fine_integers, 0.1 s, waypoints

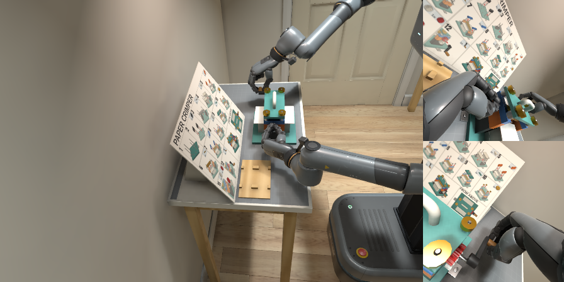R 566 -247 893, 6 6 -100, 100 3 6, 11, tips 16 35 123, 25 62 123, 6 61 124, -14 43 56. L 525 -20 887, -6 -100 0, -98 5 18, 0, tips 15 -41 123, 24 -52 125, 6 -50 124, -13 -41 61. Base. Camera 566 772 1609, 17 -70 -69, -99 -10 -14
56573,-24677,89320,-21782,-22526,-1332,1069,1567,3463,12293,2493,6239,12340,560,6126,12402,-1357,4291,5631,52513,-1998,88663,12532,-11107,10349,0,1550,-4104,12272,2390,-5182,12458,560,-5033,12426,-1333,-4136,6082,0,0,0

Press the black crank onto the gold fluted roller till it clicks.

56573,-24545,89361,-21791,-22574,-1350,0,1985,5578,11490,2420,5525,12167,560,4793,11843,-1336,4204,5624,52504,-2068,88611,12489,-11082,10368,0,1550,-4364,12244,2397,-5064,12483,560,-4866,12428,-1336,-4144,6069,0,0,-2
